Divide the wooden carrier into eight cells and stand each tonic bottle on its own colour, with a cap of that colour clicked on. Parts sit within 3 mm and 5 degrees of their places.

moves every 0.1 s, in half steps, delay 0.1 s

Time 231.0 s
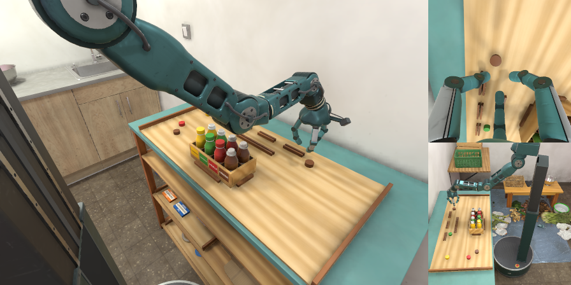C535 R579621408499600500406499466041t500472652i525514652m476514652e509563360

R517504495
hold
hold
R499502498
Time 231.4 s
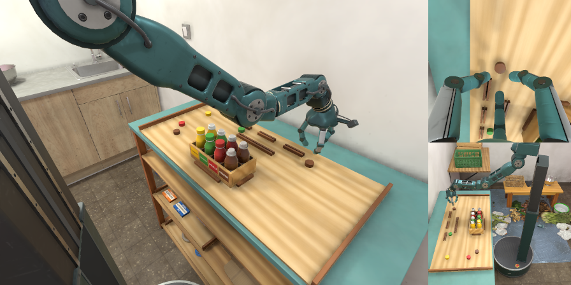C535 R582622407500600500406500466041t500472652i525514652m476514652e513559361

hold
R501502498
R499510498e499504511
R499526498e499520511
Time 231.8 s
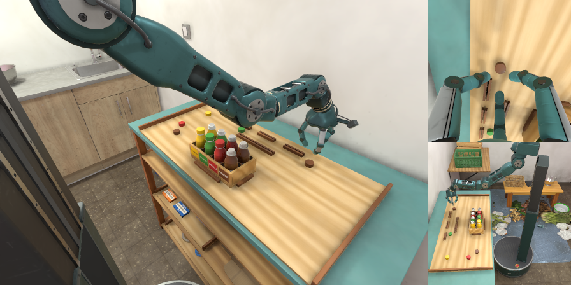C535 R583623407500600500406501466041t500472652i525514652m476514652e513559361

R499542496e499532511
R501550498e499532511
R501548498e499532511
R499538498e498534509
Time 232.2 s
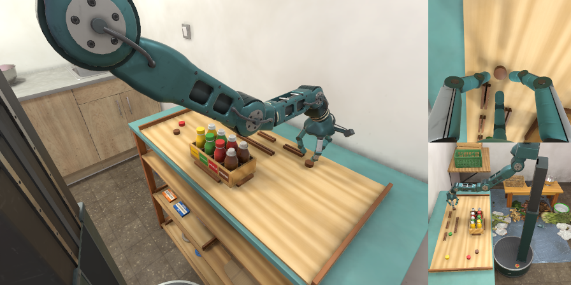C535 R583631407500600500406500466041t500472652i525514652m476514652e513565361

R499522496e496534509
R499508496e496518509
hold
hold
